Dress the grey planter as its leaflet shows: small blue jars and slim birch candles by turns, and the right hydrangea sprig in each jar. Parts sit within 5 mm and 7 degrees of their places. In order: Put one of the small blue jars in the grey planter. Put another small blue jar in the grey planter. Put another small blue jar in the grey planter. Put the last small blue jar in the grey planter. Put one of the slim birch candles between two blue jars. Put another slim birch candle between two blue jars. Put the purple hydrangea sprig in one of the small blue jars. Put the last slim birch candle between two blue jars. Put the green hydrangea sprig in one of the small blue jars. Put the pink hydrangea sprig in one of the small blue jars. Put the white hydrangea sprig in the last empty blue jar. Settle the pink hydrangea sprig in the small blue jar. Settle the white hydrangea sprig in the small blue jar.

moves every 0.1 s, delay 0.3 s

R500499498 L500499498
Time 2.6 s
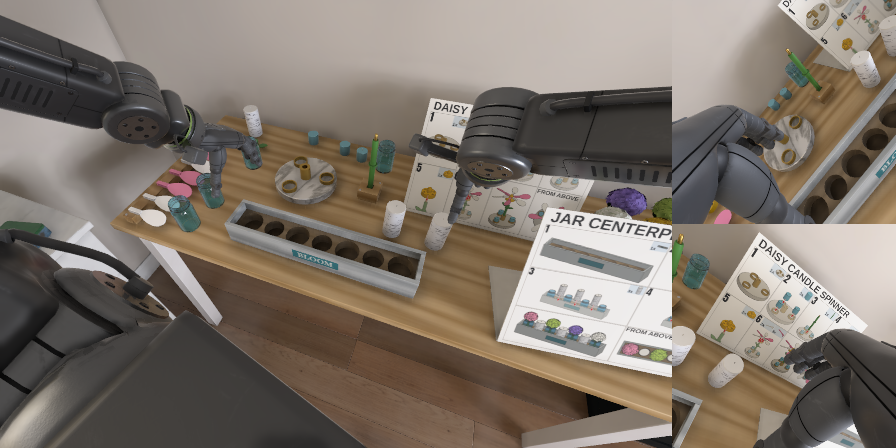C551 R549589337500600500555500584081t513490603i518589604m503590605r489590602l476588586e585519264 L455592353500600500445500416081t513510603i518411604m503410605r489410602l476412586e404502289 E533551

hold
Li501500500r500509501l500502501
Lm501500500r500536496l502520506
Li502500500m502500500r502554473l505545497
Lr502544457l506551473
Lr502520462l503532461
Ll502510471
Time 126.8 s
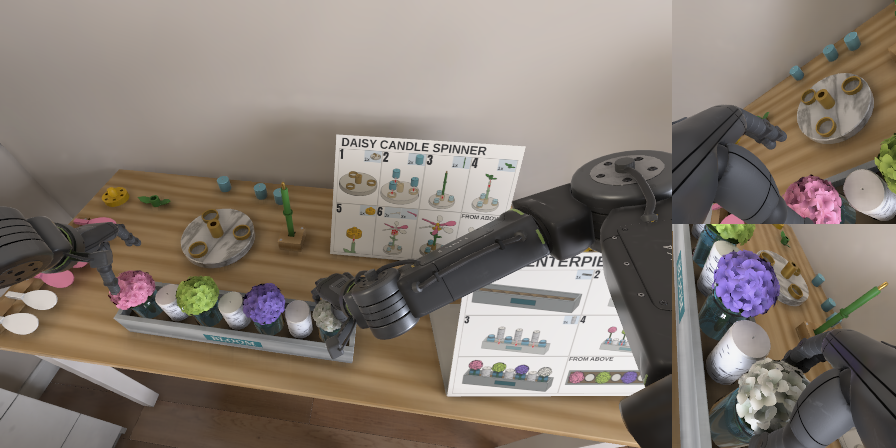C549 R497635314500600500439500579059t512505604i520577605m506576605r492534554l482533549e580561311 L408611324500600500514500401081t512510603i520414605m505412605r492466555l482467550e370555238 E494549

R501496499t500497500i500503500m500503500
R501490499t500493500i500505500m500506500
R501481500t500488500i500509500m500510500r500500501l500500501
R501466500e503472501
R501453500i499503500
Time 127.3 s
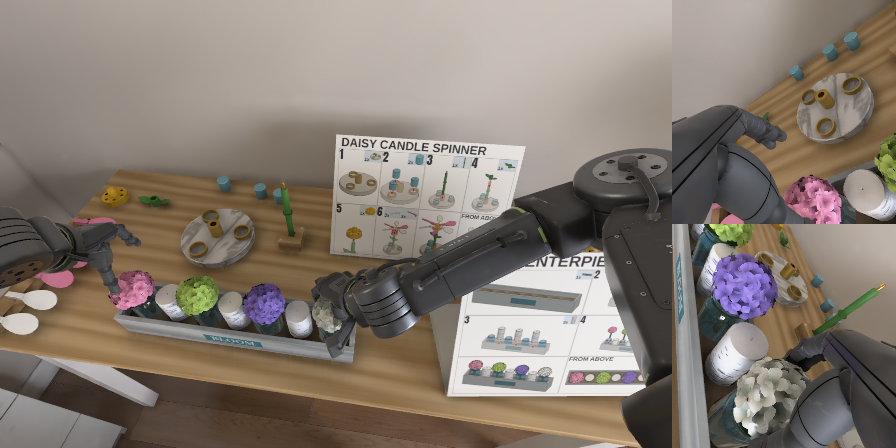C549 R497633314500600500439500579067t512501604i521581605m506581605r492534554l482533549e580560311 L408611324500600500514500401081t512510603i520414605m505412605r492466555l482467550e370555238 E494549

R500446499i499500500m499501500
R501447498
R501458498
R501470499
R501484499
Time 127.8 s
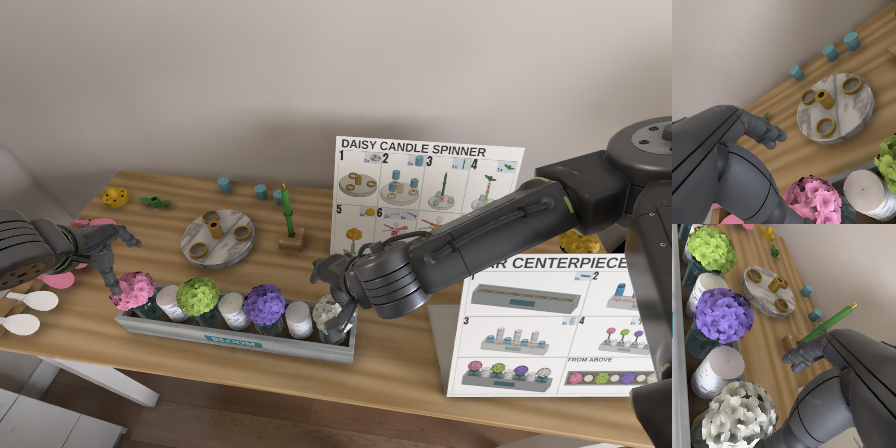C549 R497616314500600500439500579081t512491604i520586605m505588605r492534555l482533550e582548311 L408612324500600500514500401081t512510603i520414605m505412605r492466555l482467550e370555238 E494549

L501499499
hold
hold
R501511499e498503502 L492501500
R502524498 L483504501
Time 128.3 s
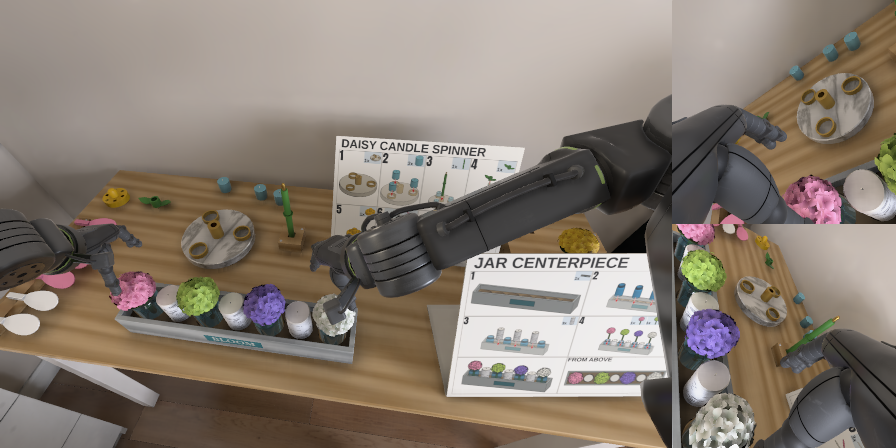C549 R497609314500600500439500579081t512491604i519584606m505588605r492534555l482533550e583543310 L408612324500600500514500401081t512510603i520414605m505412605r492466555l482467550e370555238 E494549

R502539498 L477511502
R502547499 L477518502
R502549499 L483529501
R502546499e494533501 L490538501
R501537498e494525501 L496542500
R501527498 L499539499
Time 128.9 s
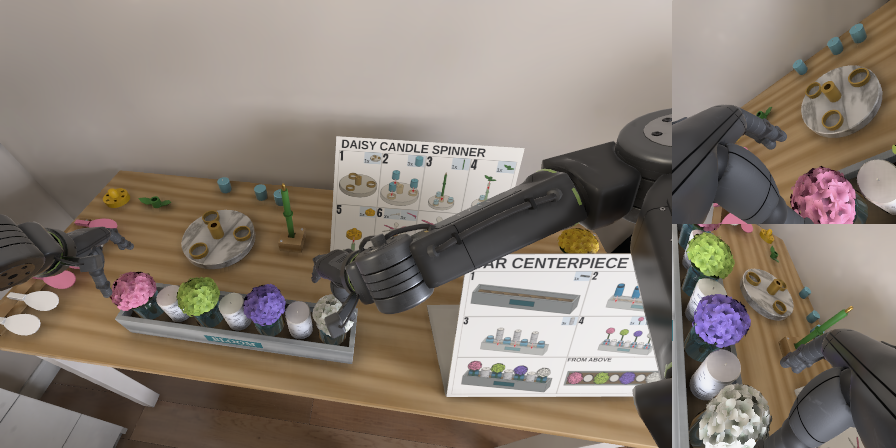C549 R498622314500600499439501579081t512491604i519584606m505588605r492534555l482533550e582554311 L401617325501600500514500401081t512510603i520414605m505412605r492466555l482467550e370556236 E494549

R501516499 L501531498
R502509499 L501523498
R501504499 L502514499
L501508499
R501500499
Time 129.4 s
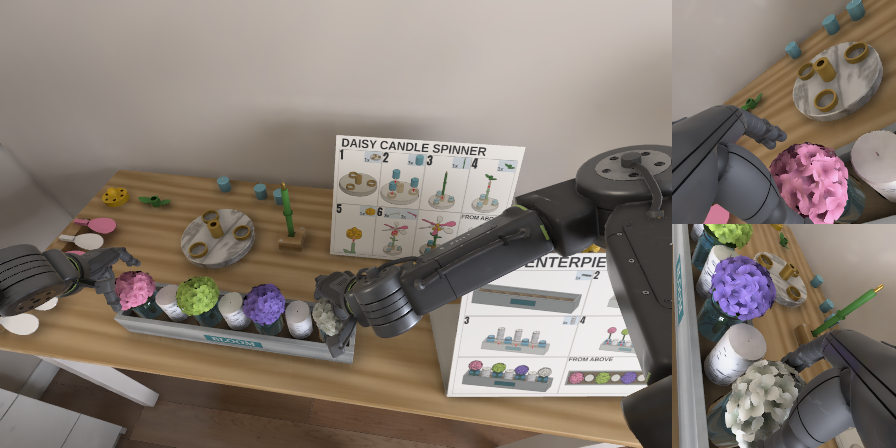C549 R498634313500600500439500579081t512491604i519584606m505588605r492534555l482533550e580561311 L399632325500600500514500401081t512510603i520414605m505412605r492466555l482467550e371559239 E494549

hold
hold
hold
hold
hold
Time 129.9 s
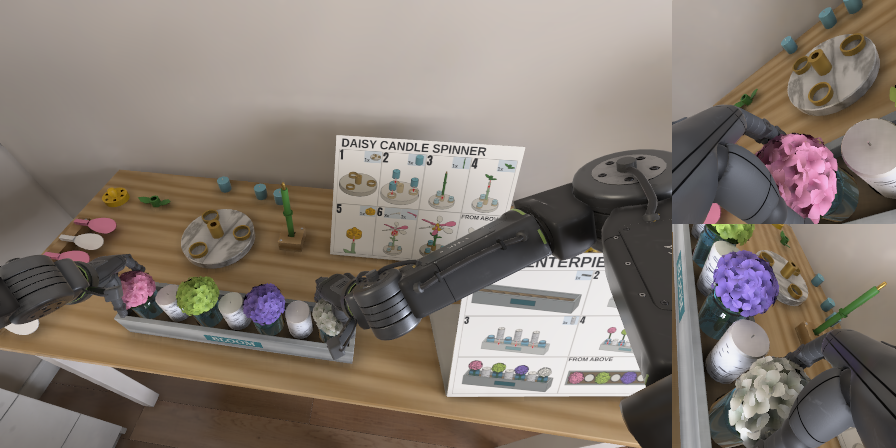C549 R498635313500600500439500579081t512491604i519584606m505588605r492534555l482533550e580561311 L399635325500600500514500401081t512510603i520414605m505412605r492466555l482467550e371560240 E494549

L502499499
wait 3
Rt500505501i501501500m500498500 Lt500493501i500502500m500503500
Rt500511501i501495500m500492500 Lt500491501i500507500m500508500
Rt500512501i500492500m500488500 Li500510500m500512500
Rt500504500i500492499m500489500 Lt500495500m500510500
Ri500503500m500502500 Lt500499500i500495499m500505500
Rt501508501i500503500m500502500r500500499l501500499 Lt500493501i500498500m501500500
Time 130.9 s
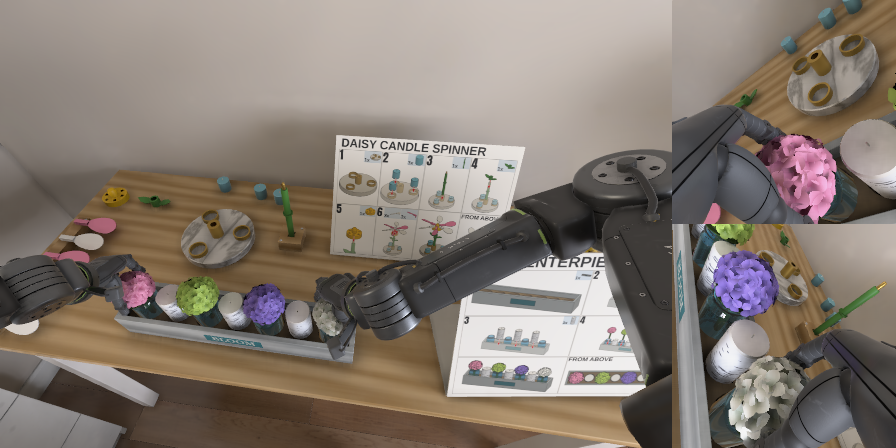C549 R498635313500600500439500579072t512498605i520581606m505583605r492534555l482533550e580561311 L399635325500600500514500401073t512503604i520419606m505417605r492466555l482467550e371560240 E494549

Rt501514502i499500501m501500500r500500497l501500498 Lt500488501i500502501m500502500r500500498l501500498
Rt500511501i499496501m500495500 Lt500484501i500507501m500505500
Rt500510500i500493501m500492500l501500498 Lt500487501m500508500r500500497
Rr500500498l500500498 Li500506501m500509500l500500498
Rr500500498 Lr500500498
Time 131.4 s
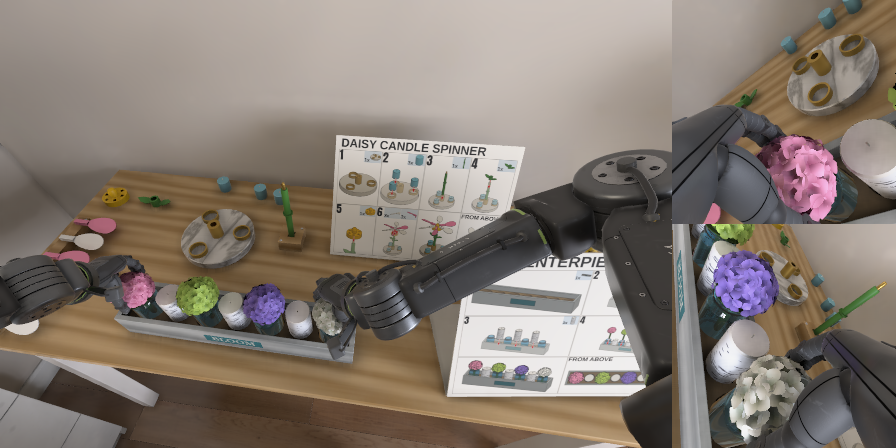C549 R498635313500600500439500579068t513502605i520583606m505583605r492534553l482533548e580561311 L399635325500600500514500401069t513500604i520419606m505420605r492466554l482467549e371560240 E494549

Rt500511500r500500498l500500498 Lr500500498l500500498
Ri500495500m500494500r500500498 Lr500500498l501499498
hold
Rt500511500i500494500m500493500r500501498l500501498 Lr500500498l500500498
L501498499
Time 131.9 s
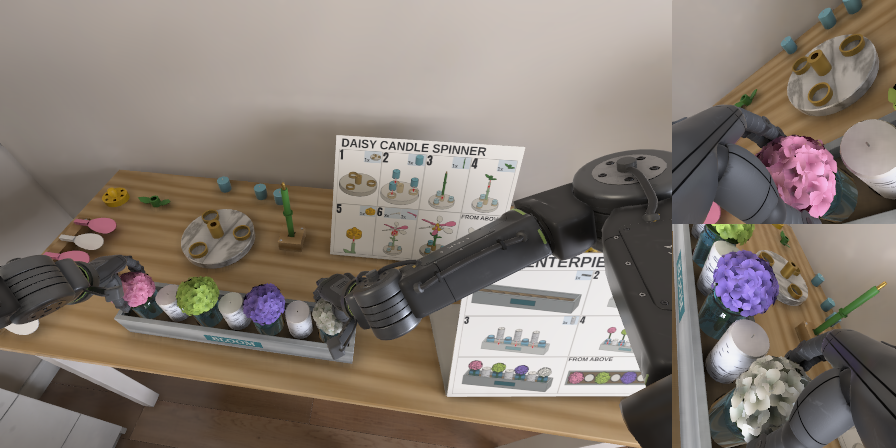C549 R498635313500600500439500579065t513502605i520580606m505580605r492533551l482533546e580561311 L399635325500600500514500401065t513499605i520421606m505422605r492466551l482467546e371560240 E494549

R501498499 L501497499
R500497499t500512500r499501499l500501499 L501496500r500499498l500499499
R499497500i499495501m500493500 L501496501
R498498500 L501497503
R498499500 L501499503
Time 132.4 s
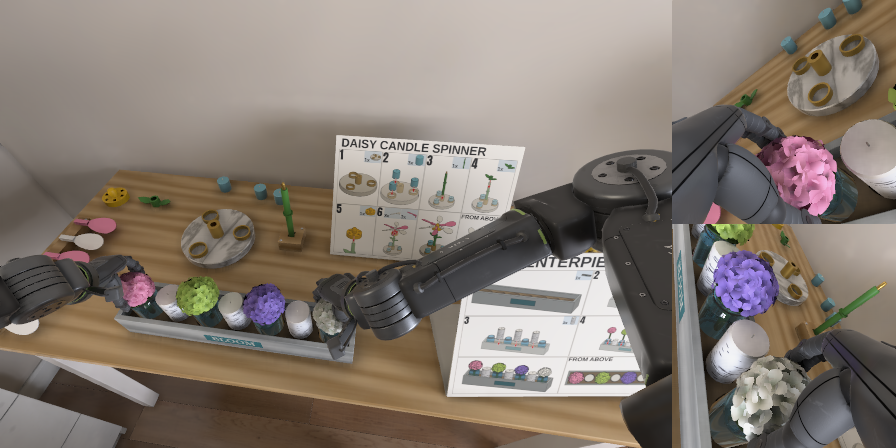C549 R498635313500600500439500579063t513503605i520578606m505579606r492534548l482534543e580561311 L399635325500600500514500401063t513498605i520422606m505423605r492466549l482467544e371560240 E494549

R499500500t500512500i500495500m500494499r500501499 L501500503
R500502499 L501501501t500490500i500504500r500499500
L501501500
hold
hold
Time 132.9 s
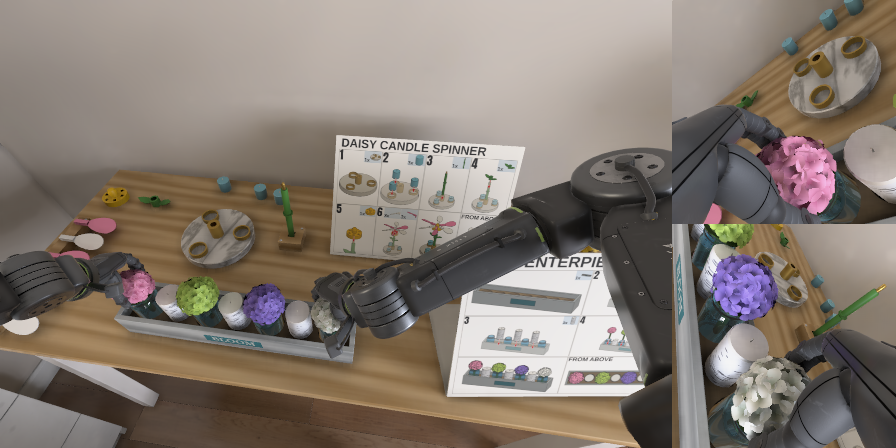C549 R497634314500600500439500579061t512504605i520577606m505577605r491535547l482535543e580561312 L399634326500600500514500401061t513497605i520423606m505423605r492465547l482465543e371560241 E494549

hold
Rt501506500i500498500m500497500 Lt500495500i500502500m500503500
Rt500499500i500501500m500500501 Lt500501500i500499500m500499500
Rt500498500m500501500
Rt500498500i500502500m500502500 Lt500502500i500498500m500498500
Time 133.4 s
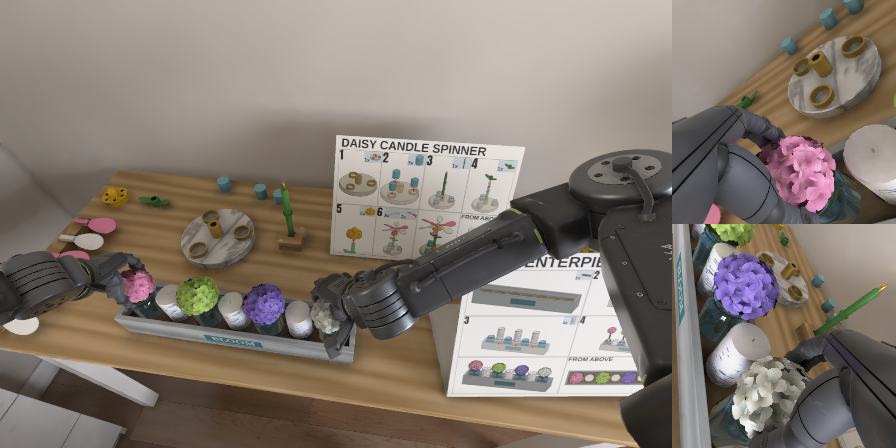C549 R497635314500600500439500579059t512505605i520577606m505577605r492536547l482535543e579561312 L399635327500600500514500401060t513496605i520424606m505424605r492465547l482465543e371560241 E494549

Rt500498500i500502500m500503499 Lt500502500i500497500m500497500
Rt500497500i500503500m500503500 Lt500503500i500497500m500497500
Rt500491499i500508499m500508500r500500502l500500502 Lt500509499i500494500m500491500r500500501l500500501
Rt500490499i500508499m500508500r500499503l500499503 Lt500509499i500494499m500492500r500501505l500501504
Rm500506500r500499506l500498505 Lt500507499i500495499
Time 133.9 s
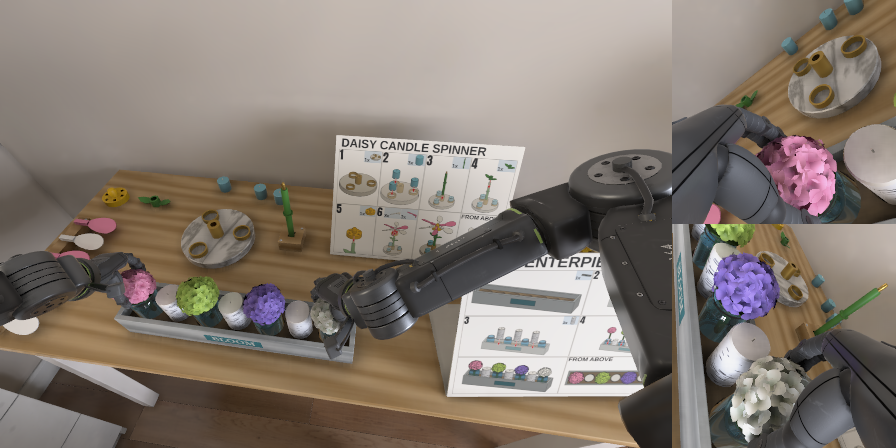C549 R497635314500600500439500579066t512502605i520580606m505580605r492536547l482535543e579561312 L399635327500600500514500401067t512499605i520420606m505420605r492465547l482465543e371561241 E494549

Rt500496499r500499505 Lt500504499i500497499r500501503l500501502
Rr500500503l500500503 Lr500500502l500500501
Rr500500502l501500501 Li500499500l500500501
Rl501500501 Lr500500502
Rl500500501 Lr500501503l501501503
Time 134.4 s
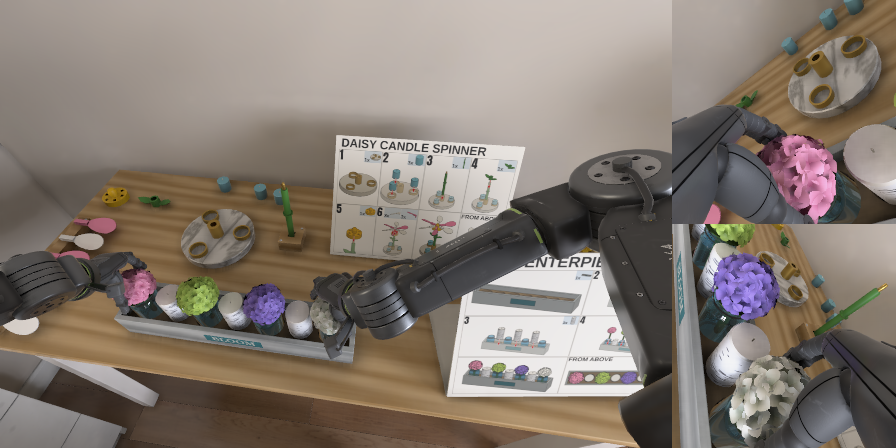C549 R497635314500600500439500579081t512492604i520588605m505588605r492534553l482533548e579561312 L399635327500600500514500401081t512509604i520413605m505412606r492466553l482467547e371560241 E494549

Rr500500501l500500501
Rl500500501
Rr500499501
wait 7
R501494499 L501494499
R501487499 L501486499
R501475499 L501474499
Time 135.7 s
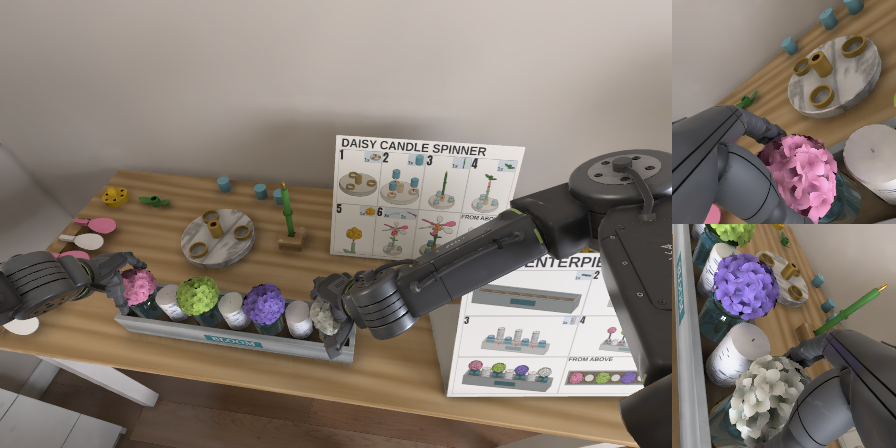C549 R497635314500600500439500579081t512491603i520588605m505588605r492534555l482533550e579561312 L399635327500600500514500401081t512509604i520412605m505412606r492467556l482468550e371560241 E494549

R501464499e504472501 L501464499
R501454499 L501454499
R501449499 L501449499
R501452499 L501452499
R501459499 L502458499
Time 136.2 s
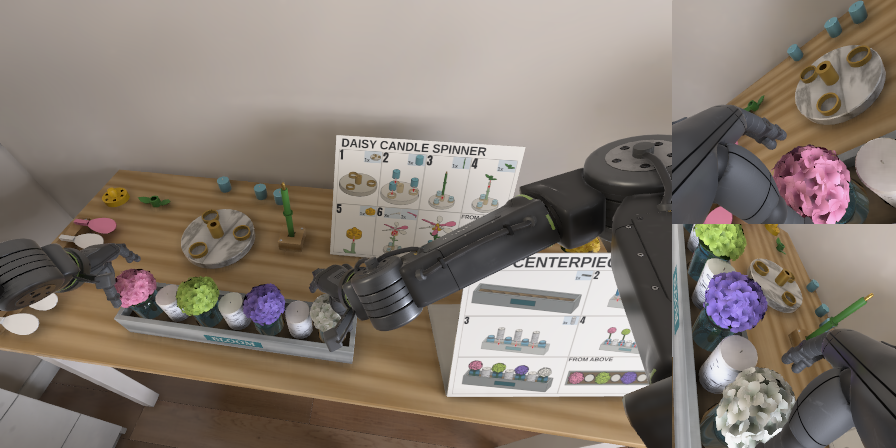C549 R497624314500600500439500579081t512491603i520588605m505588605r492534555l482533550e581554312 L399624327500600500514500401081t512509604i520412605m505412606r492467556l482468550e370558238 E494549

R501471499e503476497 L502470499
R501482499e501483498 L501481499
R501491499e500490499 L501490499
Re500497500
R501498499
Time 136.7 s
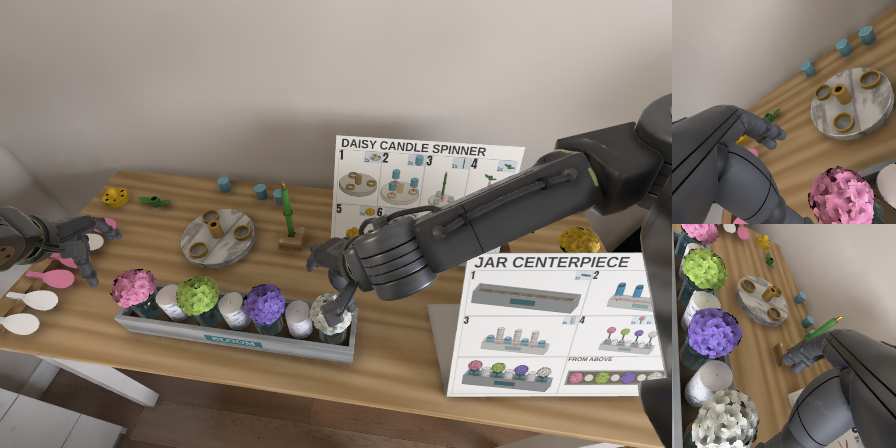C549 R497609314500600500439500579081t512491603i520588605m505588605r492534555l482533550e582542310 L399609327500600500514500401081t512509604i520412605m505412606r492467556l482468550e370554235 E494549

R501499499
hold
hold
hold
hold
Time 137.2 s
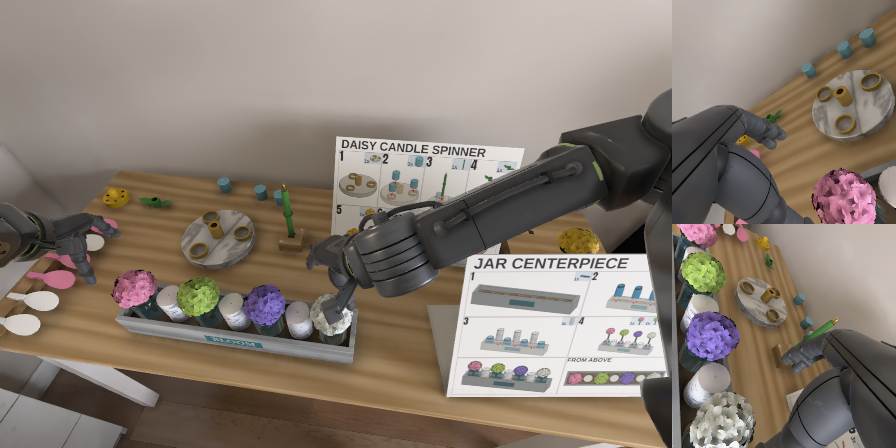C549 R497608314500600500439500579081t512491603i520588605m505588605r492534555l482533550e582542310 L399608327500600500514500401081t512509604i520412605m505412606r492467556l482468550e370554235 E494549

hold
hold
hold
hold
hold
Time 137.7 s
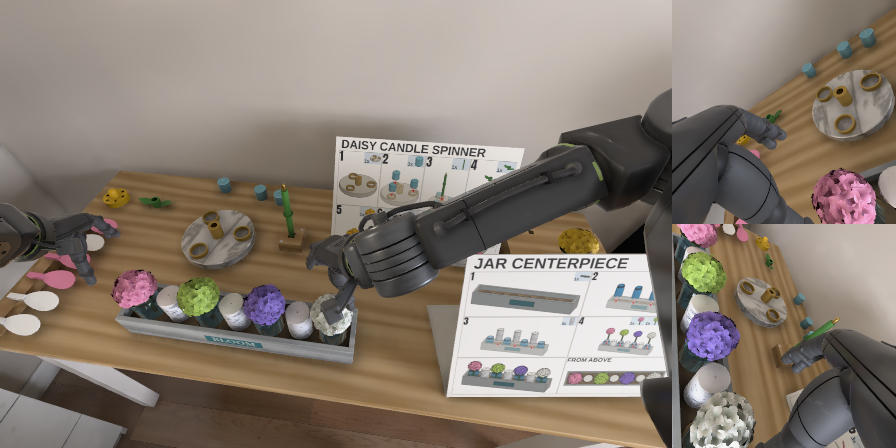C549 R497608314500600500439500579081t512491603i520588605m505588605r492534555l482533550e582542310 L399608327500600500514500401081t512509604i520412605m505412606r492467556l482468550e370554235 E494549

hold
hold
hold
hold
hold
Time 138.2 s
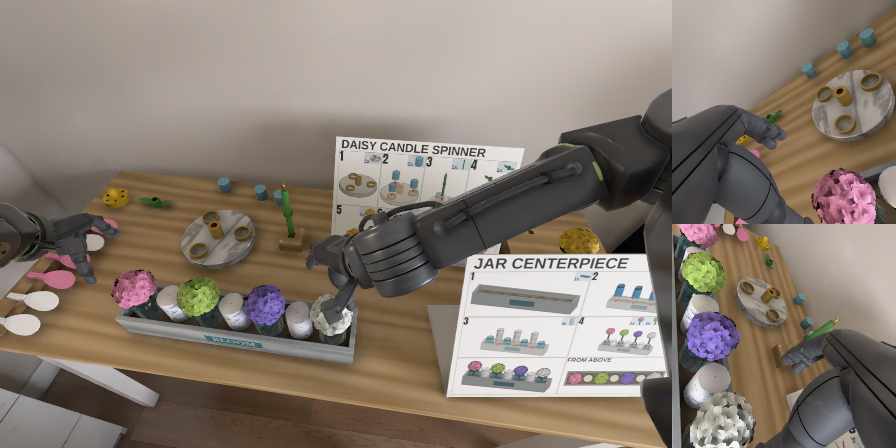C549 R497608314500600500439500579081t512491603i520588605m505588605r492534555l482533550e582542310 L399608327500600500514500401081t512509604i520412605m505412606r492467556l482468550e370554235 E494549

done
